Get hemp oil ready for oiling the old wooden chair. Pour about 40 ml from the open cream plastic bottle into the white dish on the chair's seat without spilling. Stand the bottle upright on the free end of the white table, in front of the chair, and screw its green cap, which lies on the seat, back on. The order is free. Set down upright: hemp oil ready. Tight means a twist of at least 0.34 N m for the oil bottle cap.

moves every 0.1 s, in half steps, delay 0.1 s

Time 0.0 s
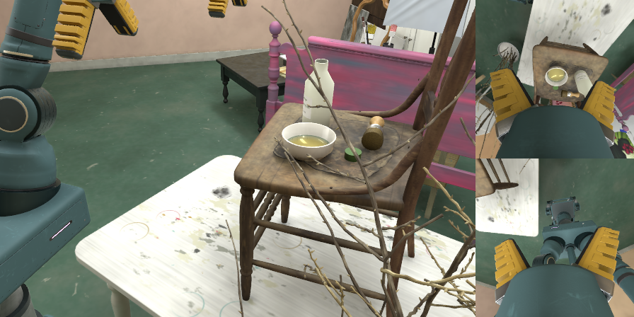C530 R449540410500600500463500407087e373503375 L492548504500600500537500593087e408508497

hold
L503506503501490504500
L508516509503476511500
L513528514505460518500
L518538518505446524500
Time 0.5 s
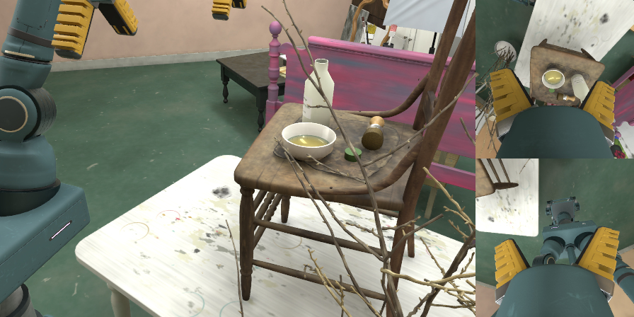C530 R449540410500600500463500407087e373503375 L493550505495600501526500597087e411508497

L519542520502438530500
L521542521499436531500
L521544521495434530500
L521544521492434529500
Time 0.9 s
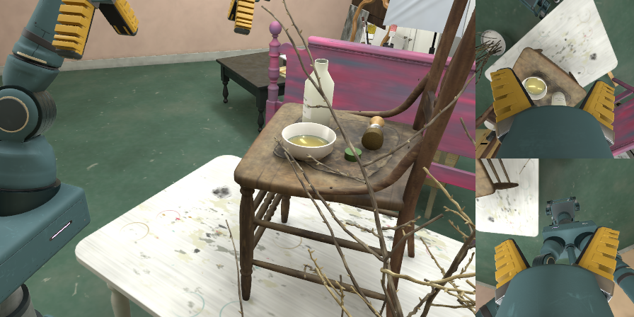C530 R449540410500600500463500407087e373503375 L497558509474596495481500598087e425514497

L519544520488434528500
L519544520486434527500
L521544521482434526500
L521542521479436521500
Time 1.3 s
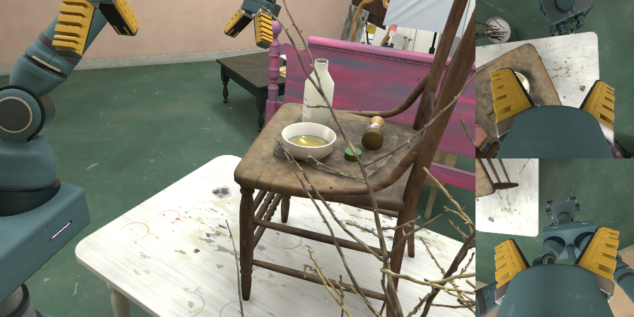C530 R449540410500600500463500407087e373503375 L502568514463588470437500578087e438525500

L521544521476434518500
L519544520473434515500
L521542521471434513500
L521542521471434508500
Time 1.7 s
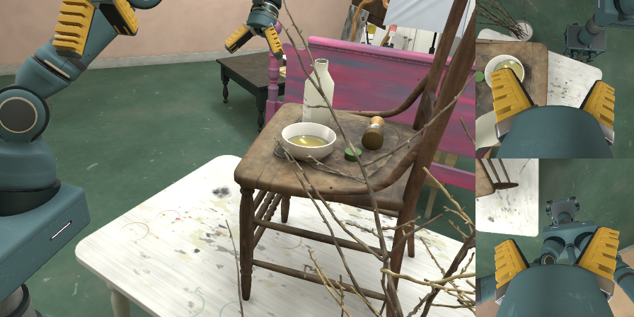C530 R449540410500600500463500407087e373503375 L506577518474576440408500540087e444534507

L523544521469432506500
L521542521468432501500
L521542521470434497500
L522542519471434494500
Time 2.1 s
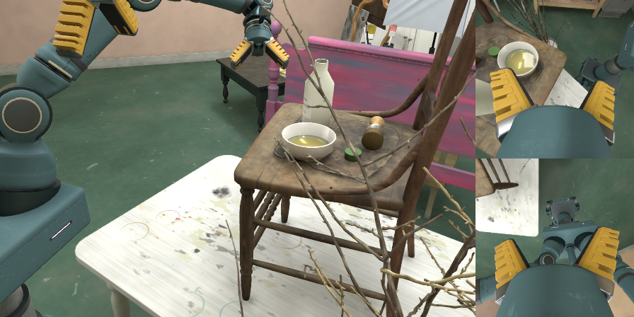C530 R449540410500600500463500407087e373503375 L511586522507559419400500492087e441537514

L524542519471434492500
L523542521472434488500
L523542521473432484500
L521540521476434481500
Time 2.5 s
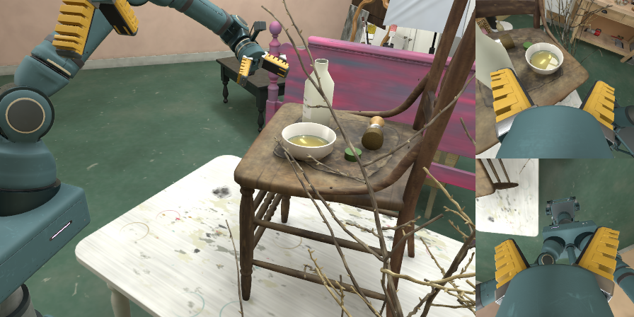C530 R449540410500600500463500407087e373503375 L516595527549539422415500447087e436535518

L521542521480434477500
L523544521483434474500
L523542521485434473500
L519540520489438474500
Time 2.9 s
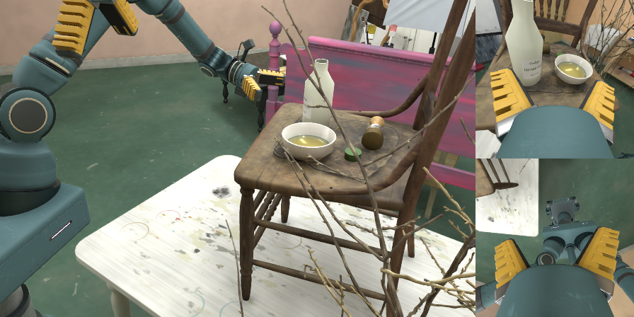C530 R449540410500600500463500407087e373503375 L521605532588515455454500411087e432534521

L515538519492442477500
L514530515495452480500
L510518509498470487500
hold
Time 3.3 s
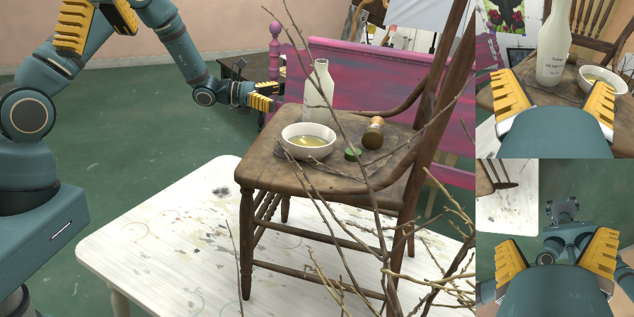C530 R449540410500600500463500407087e373503375 L524611535599502485485500401087e435538523

L502500501
hold
hold
hold
L522498496
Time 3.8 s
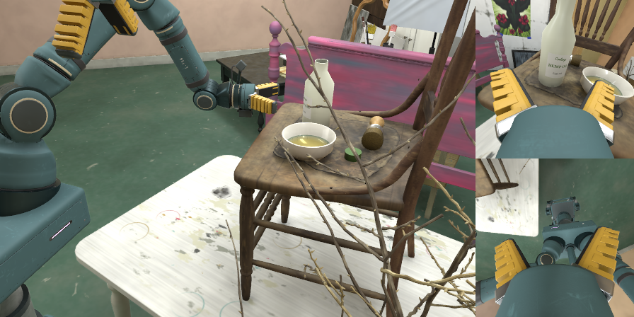C530 R449540410500600500463500407087e373503375 L524612535599500487487500401087e436539523

L546498493
L570498489
L580498490
L581496488
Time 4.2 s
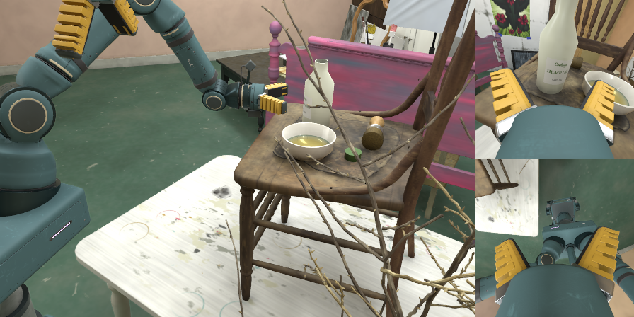C530 R449540410500600500463500407087e373503375 L532611534599500487487500401087e439542522

L567498490
L554498493
L539500495
L533498495
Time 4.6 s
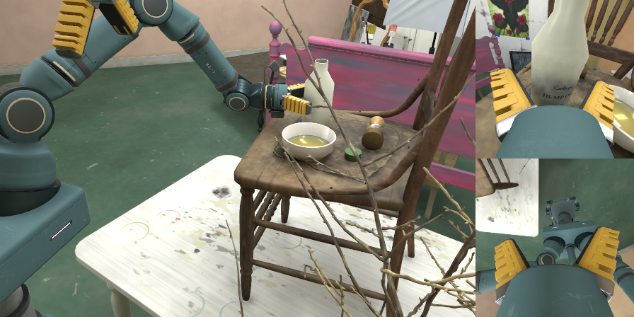C530 R449540410500600500463500407087e373503375 L547611532599500487487500401087e445548520

L528498496
L517498499
hold
hold
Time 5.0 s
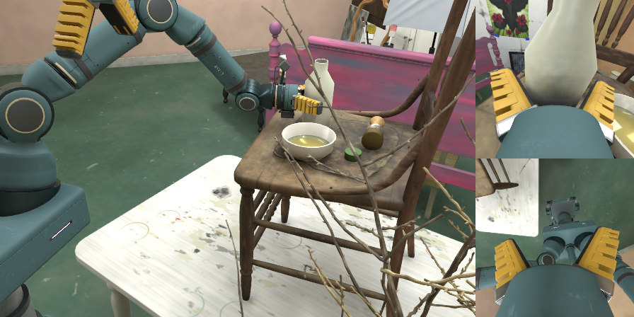C530 R449540410500600500463500407087e373503375 L553611531599500487487500401087e448550519

hold
L500500500500500500460
L501500498500500500460
L500500500500500500460
L500500500
L500500500500500500460
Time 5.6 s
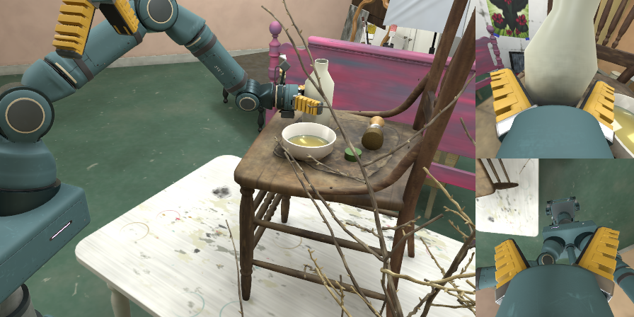C530 R449540410500600500463500407087e373503375 L553610531599500487487500401086e448550519

L500502500500500500490
L500502500500500500490
L500502500500500500490
L500502500500500500490
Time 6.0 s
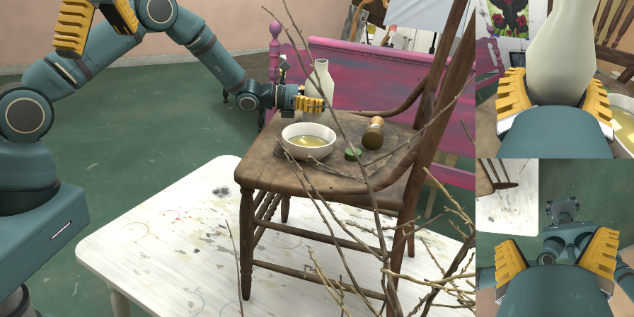C530 R449540410500600500463500407087e373503375 L553610531599500487487500401069e448550519

hold
hold
hold
hold
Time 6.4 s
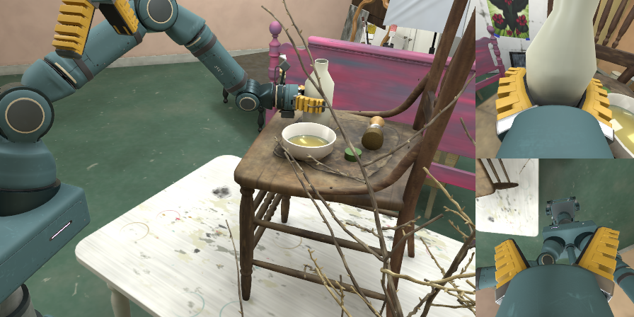C530 R449540410500600500463500407087e373503375 L553610531599500487487501401068e448550519

L498486499511500497500
L494472498526500495500
L489466495542500493500
L484472489552500494500
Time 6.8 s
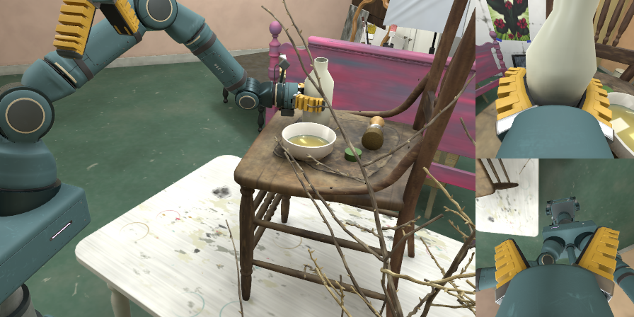C530 R449540411500600500463500407087e373503375 L552608531599500488488509401068e447548518

L482482489558500494500
L484488489559500492500
L484494489559500492500
L484496489557500491500
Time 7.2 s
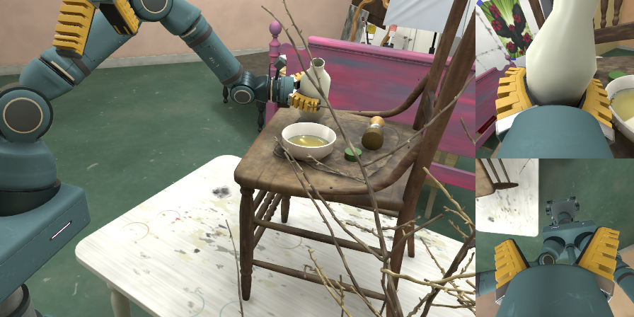C530 R449540410500600500463500407087e373503375 L549604529599500488489548413068e446543515

L487500488556500493500
L489504488558500494500
L491506487558500494500
L493508488554500493500
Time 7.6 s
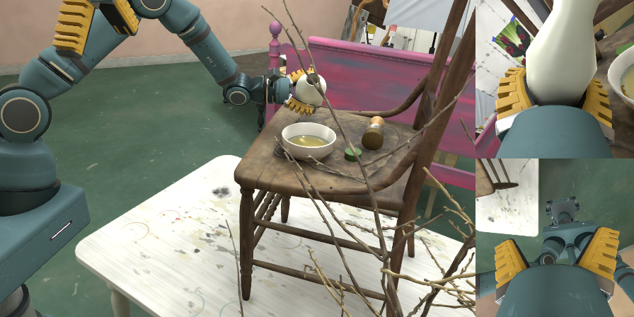C530 R449540410500600500463500407087e373503375 L546604527599500488493580440068e446540512

L495508488545502494500
L498506493535500495500
L500504494521500498500
L499502496511500499500
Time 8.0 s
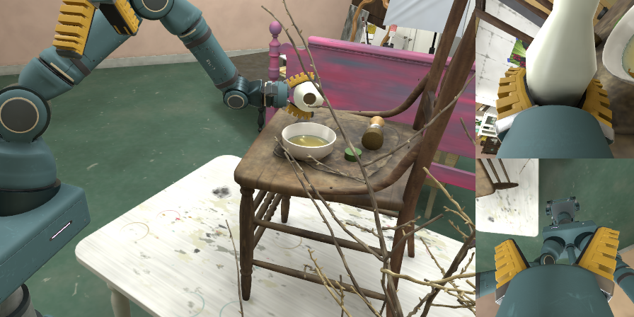C530 R449540410500600500463500407087e373503375 L545606524599500487496595470068e448540509

hold
hold
L500500500502500501500
hold
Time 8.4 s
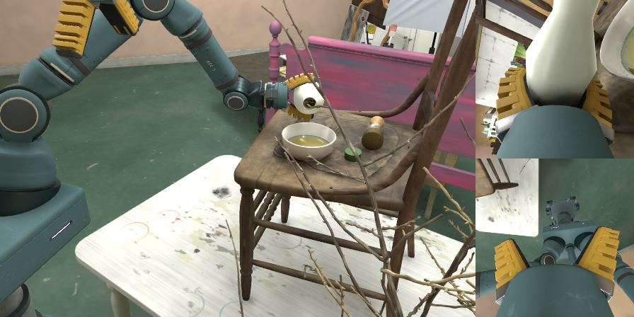C530 R449540410500600500463500407087e373503375 L545606524599500488497597474068e448540509

hold
hold
hold
hold
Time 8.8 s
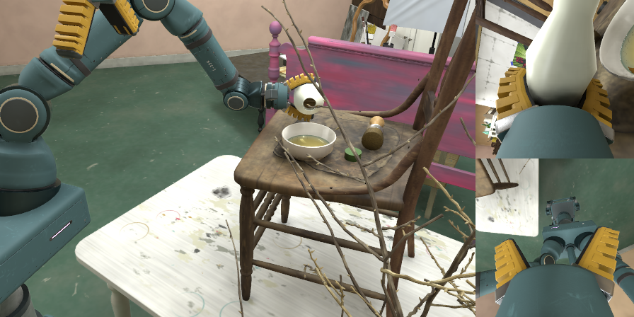C530 R449540410500600500463500407087e373503375 L545607524599500488497597475068e448540509

hold
hold
hold
hold
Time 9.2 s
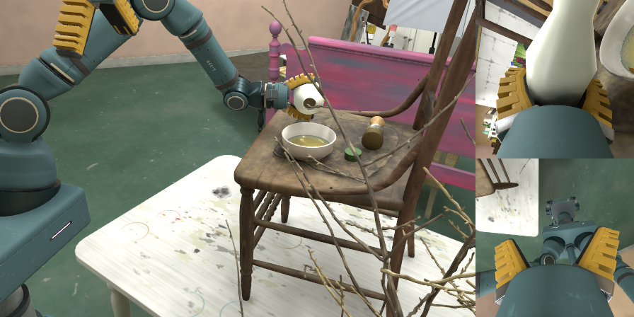C530 R449540410500600500463500407087e373503375 L545607524599500488497597475068e448540509

hold
hold
hold
hold
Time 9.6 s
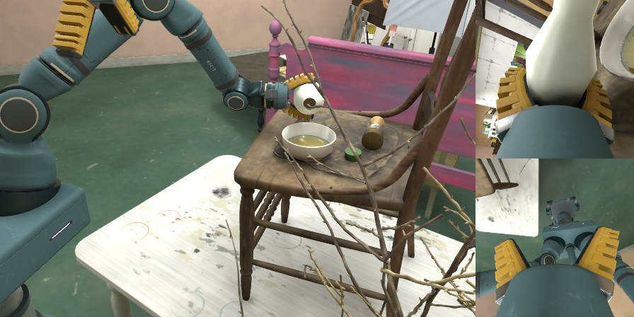C530 R449540410500600500463500407087e373503375 L545607524599500488497597475068e448540509

hold
hold
hold
hold
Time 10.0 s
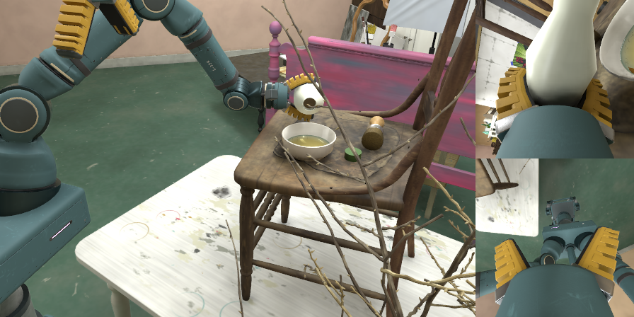C530 R449540410500600500463500407087e373503375 L545607524599500488497597475068e448540509

L499498496507500498500
L498498491513500498500
L498500487520500497500
L498500487523500498500
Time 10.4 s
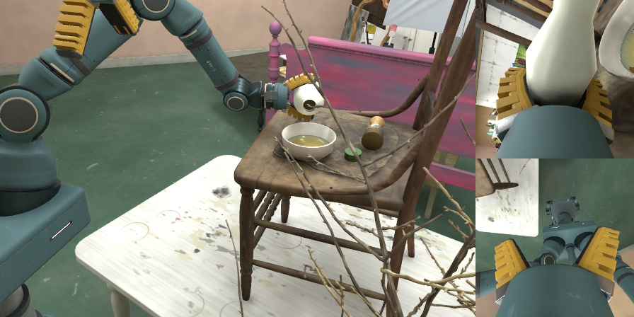C530 R449540410500600500463500407087e373503375 L545607523599500488498598480068e448540508

L499500489521500498500
L500498492515500498500
L499498496509500498500
hold
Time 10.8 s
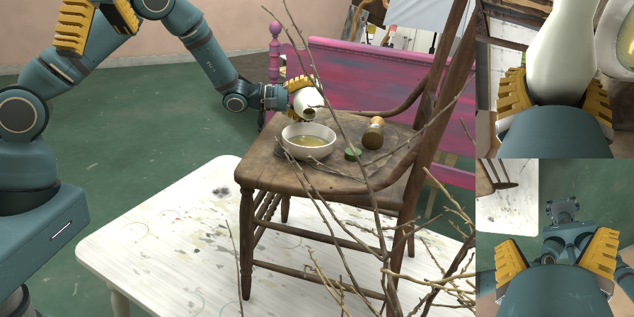C530 R449540410500600500463500407087e373503375 L545607521599500488499600494068e449540507

hold
hold
L500500500
hold
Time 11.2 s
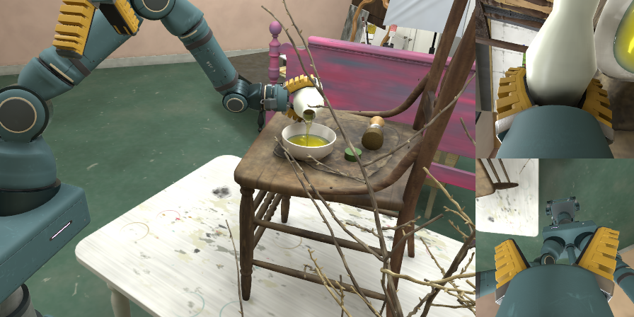C530 R449540410500600500463500407087e373503375 L545607521599500488499600495068e449539506

hold
hold
hold
hold
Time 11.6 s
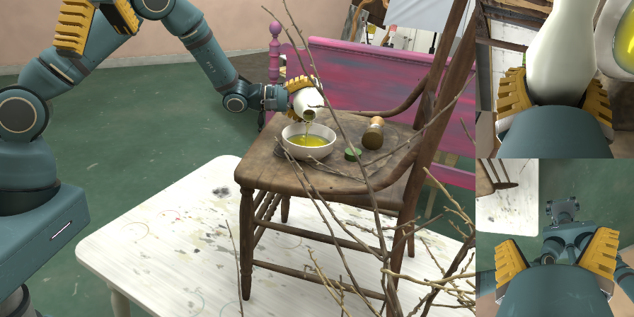C530 R449540410500600500463500407087e373503375 L545607521599500488499600495068e449540506

hold
hold
hold
L500498500498500499500
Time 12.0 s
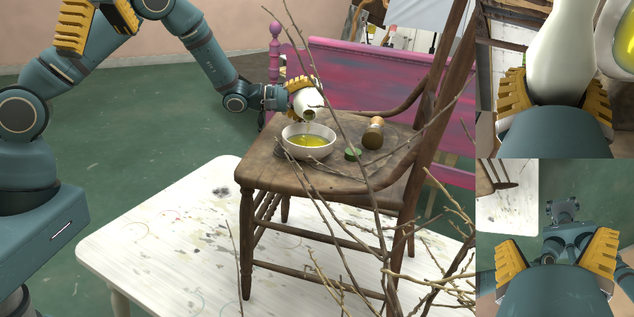C530 R449540410500600500463500407087e373503375 L545607521599500488499600495068e449540506

L501498504491500502500
L501498511482500503500
L500498515476500503500
L500498513474500503500
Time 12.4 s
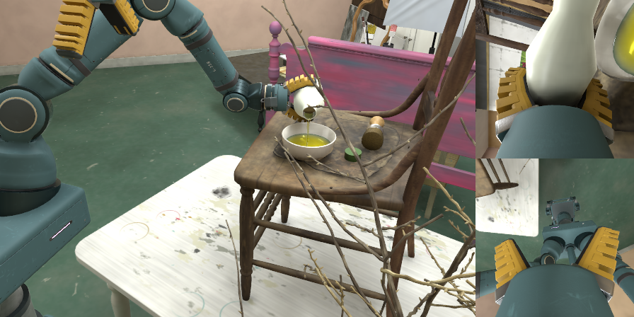C530 R449540410500600500463500407087e373503375 L545607522599500488498599489068e449540507

L502498509483500501500
L501500504491500502500
L499500502496500501500
L500498500
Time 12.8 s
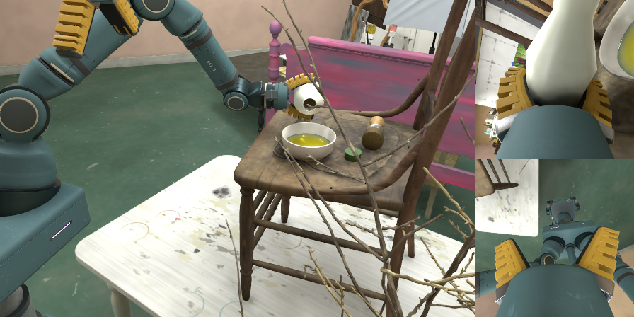C530 R449540410500600500463500407087e373503375 L545607524599500488497597476068e448540509

hold
hold
hold
hold
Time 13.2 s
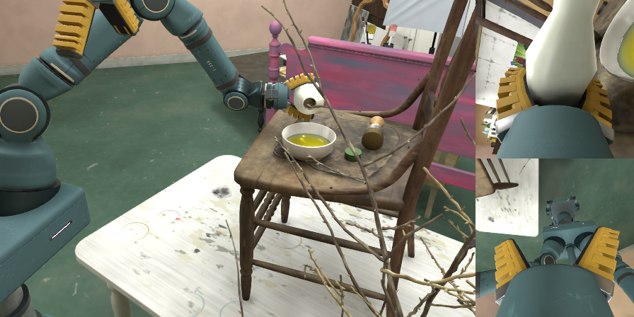C530 R449540410500600500463500407087e373503375 L545607524599500488497597475068e448540509

hold
hold
hold
hold
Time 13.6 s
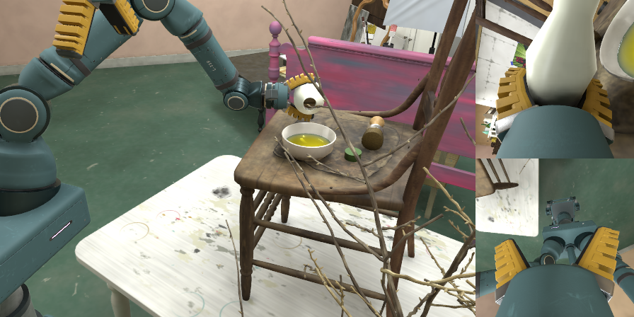C530 R449540410500600500463500407087e373503375 L545607524599500488497597475068e448540509

hold
hold
hold
hold
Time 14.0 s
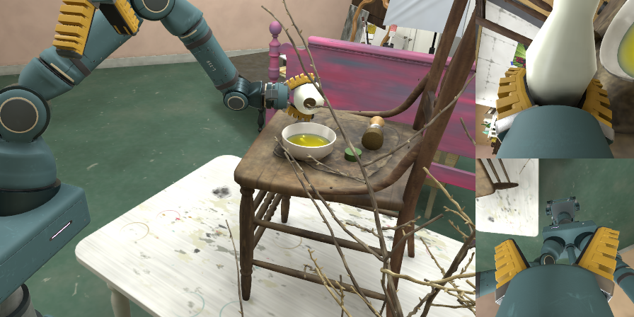C530 R449540410500600500463500407087e373503375 L545607524599500488497597475068e448540509

hold
hold
hold
hold
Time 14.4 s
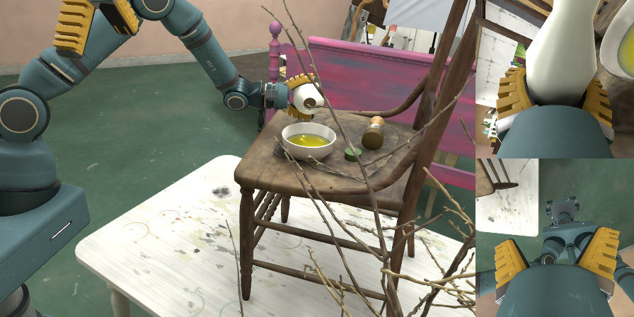C530 R449540410500600500463500407087e373503375 L545607524599500488497597475068e448540509

hold
hold
hold
hold
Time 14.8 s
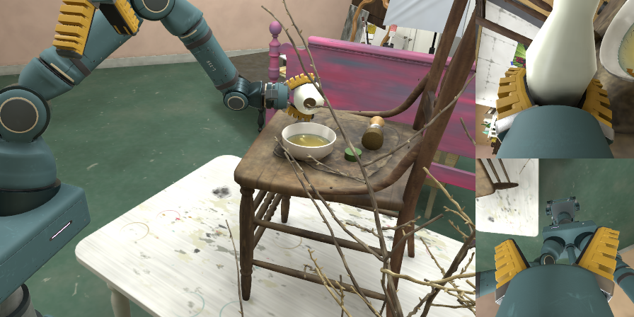C530 R449540410500600500463500407087e373503375 L545607524599500488497597475068e448540509

hold
L499496504494500500500
L500494506485500502500
L501492511479500502500
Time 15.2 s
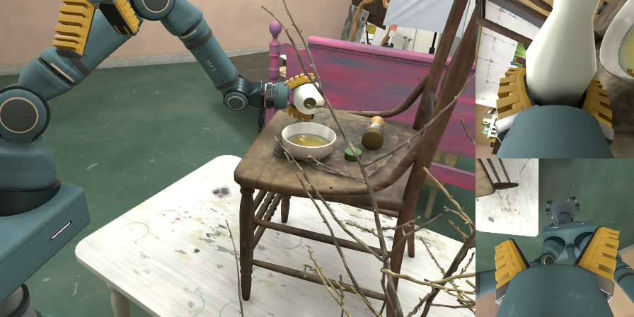C530 R449540410500600500463500407087e373503375 L545606524599500488497596472068e448540509

L499492510476500503500
L489490509474500505500
L477486508468500503500
L462480510457500504500
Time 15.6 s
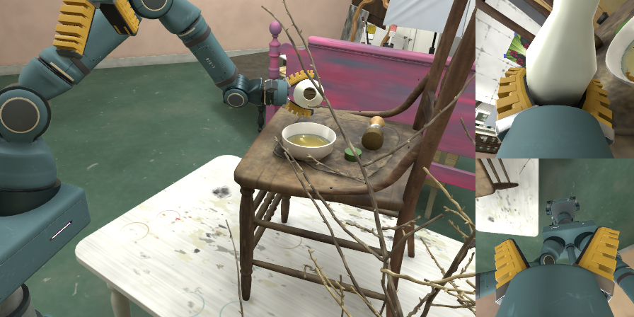C530 R449540410500600500463500407087e373503375 L544605526599500488494590457068e446540511

L451478511450500506500
L436480511446500507500
L422484509444500507500
L400490506444500507500
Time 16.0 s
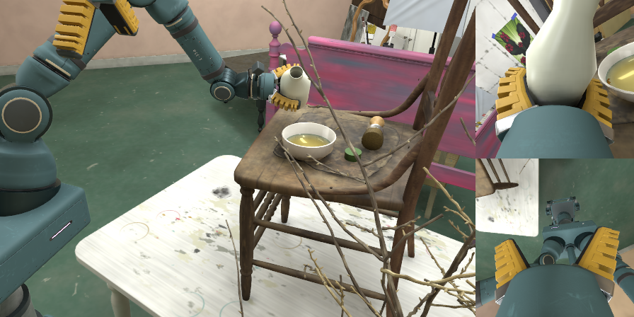C530 R449540410500600500463500407087e373503375 L534601528599500488491570429068e439534513

L382496503444502507500
L373502500446502505500
L372510502450500506500
L377530502455500506500
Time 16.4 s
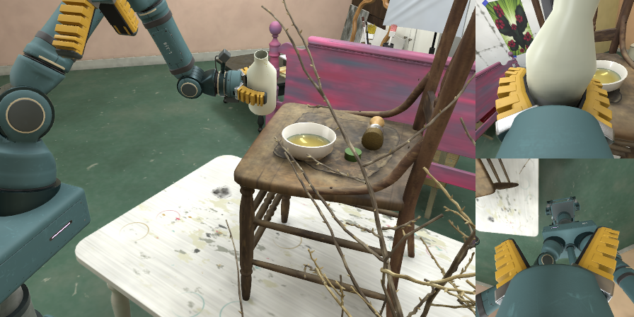C530 R449540410500600500463500407087e373503375 L511600529599500488488535407068e427526515

L385550502461502505500
L397576503468502503500
L410594503475500501500
L424608503485500502500
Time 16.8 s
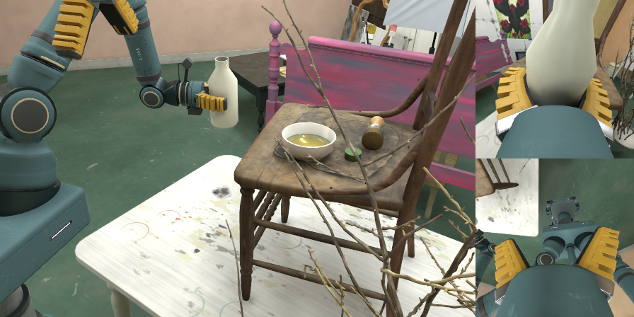C530 R449540410500600500463500407087e373503375 L487610529599500487487506401068e423528521

L437618502491500502500
L449622504
L455626504
L458626502e501630563
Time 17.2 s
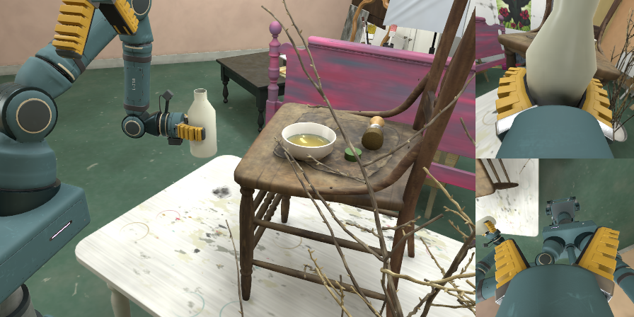C530 R449540410500600500463500407087e373503375 L472637530599500488488497401068e433556537

L458622500499500502500e471624564
L456622502e461626555
L456624502e456626545
Re500500500 L460624501e453628534
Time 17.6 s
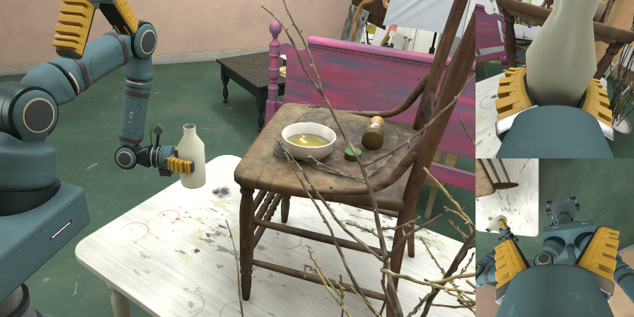C530 R449540410500600500463500407087e373503375 L464660530599500488488497401068e428577547

L464622502
L466626503
L470628502
L477628502
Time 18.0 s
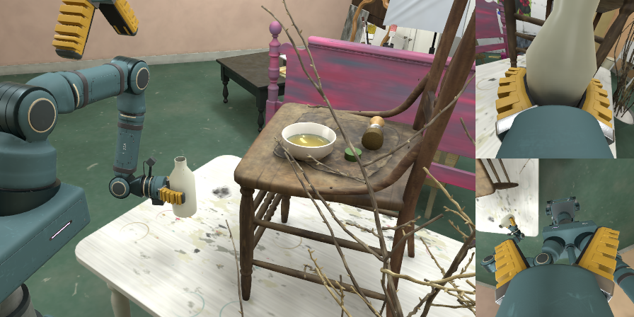C530 R449540410500600500463500407087e373503375 L456686531599500487487497401068e420604551

L482628499
L490614499
L494598500
L498568501
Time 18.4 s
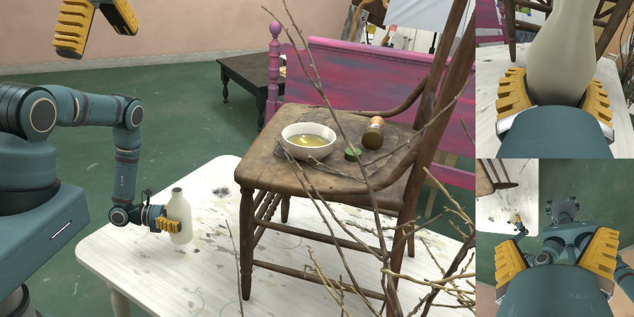C530 R449540410500600500463500407087e373503375 L452712531599500487487497401068e414629545

L500544500
L500530500
L500524500500500500500
L500514500
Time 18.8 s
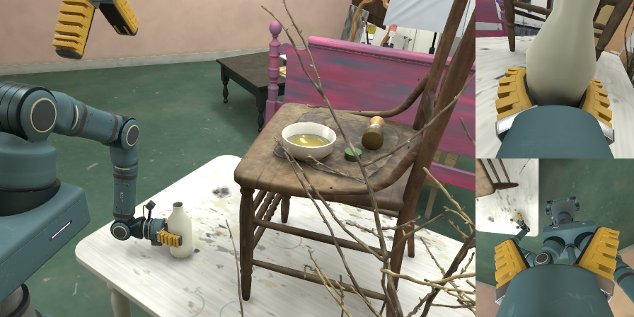C530 R449540410500600500463500407087e373503375 L452724531599500488488497401068e410640540

L500504500
hold
hold
L500482500e512484508
